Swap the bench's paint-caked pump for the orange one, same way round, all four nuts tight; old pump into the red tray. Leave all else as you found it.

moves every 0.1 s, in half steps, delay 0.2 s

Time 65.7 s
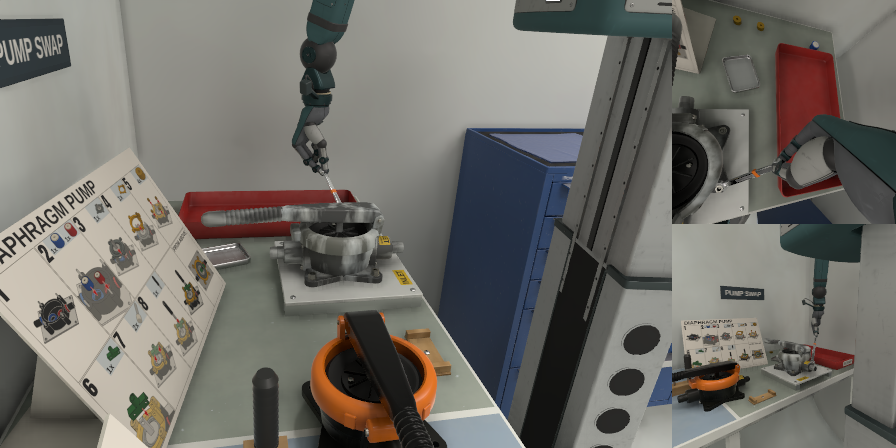C523 R497574502550580467434560545000t516544622i517553624m507545563e523433492

R567490557500588498500
R611494558500614500500
R631498538500620500500
R636500508500620500500
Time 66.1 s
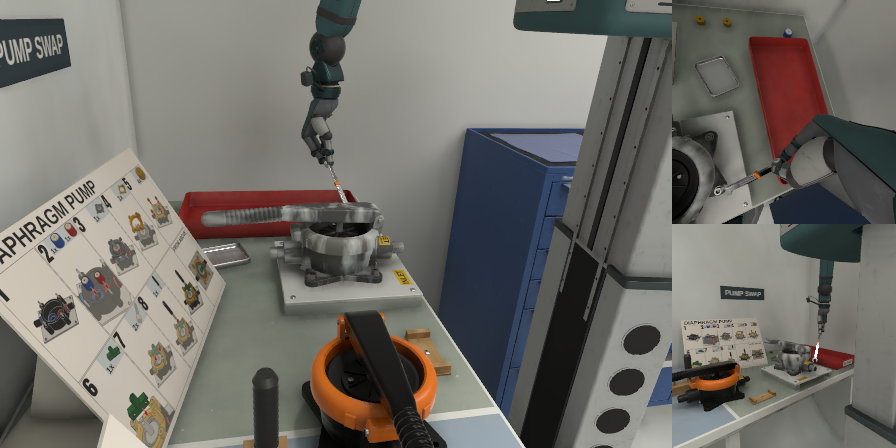C523 R502570508537580453451560563000t516544622i517553624m507545563e528430498

R634502478500620500500
R629500450500620500500
R621502426498620500500
R604502402498620500500
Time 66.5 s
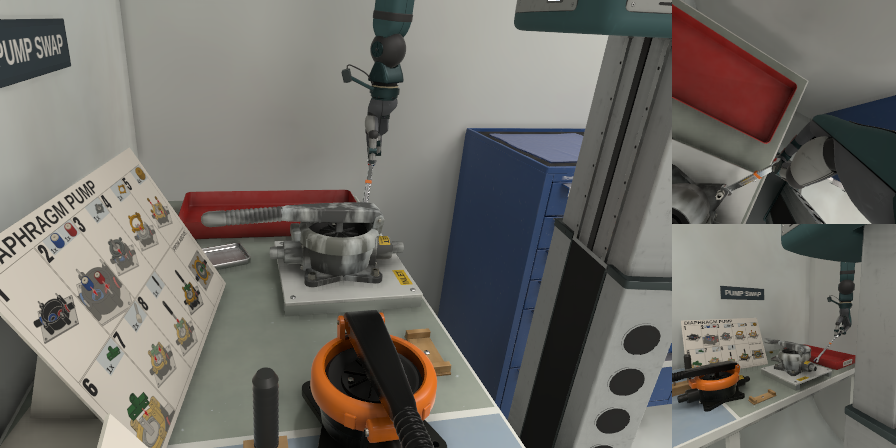C523 R527570511488580441516560579000t516544622i517553624m507545563e541423510

R582502385498616500500
R545500415500576500500
R513498464500532498500
R500498496
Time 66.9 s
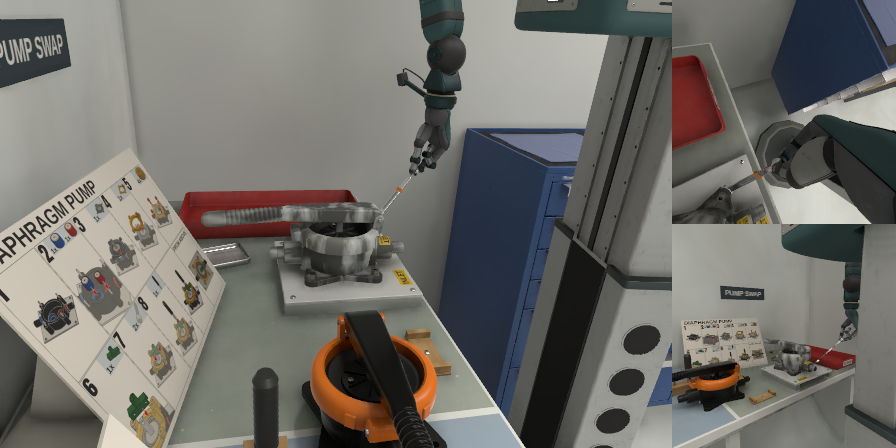C523 R548570494448580470569560540000t516544622i517553624m507545563e542426511

hold
R500502502500498500500
R500512486506500506500
R500524474514500514500
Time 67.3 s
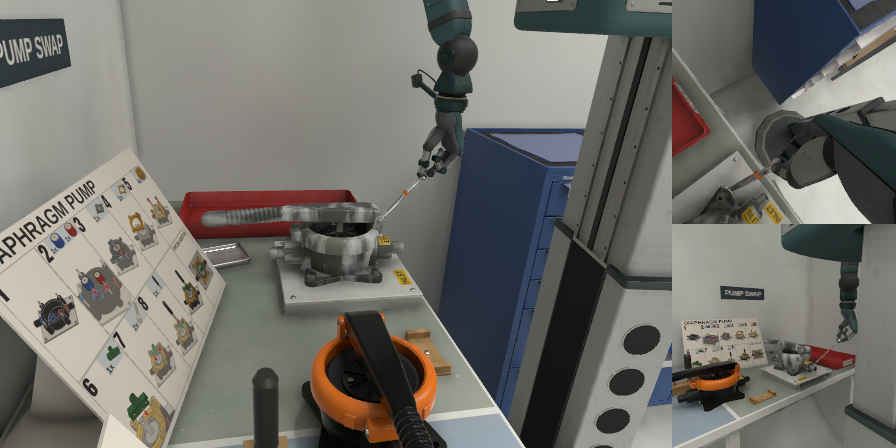C523 R549570490444580478574560529000t516544622i517553624m507545563e539427509

R496526474512500512500
R490522490504494506500
R475508534502458496500
R453496575502414490500
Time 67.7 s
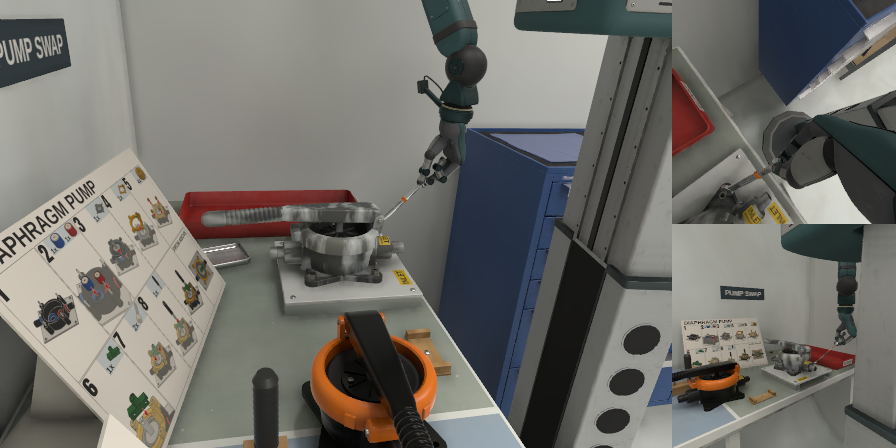C523 R549574486439577482570563533000t516544622i517553624m507545563e535435508

R430494597502388490500
R410496590502378490500
R393498572502376492500
R381500552500376494500
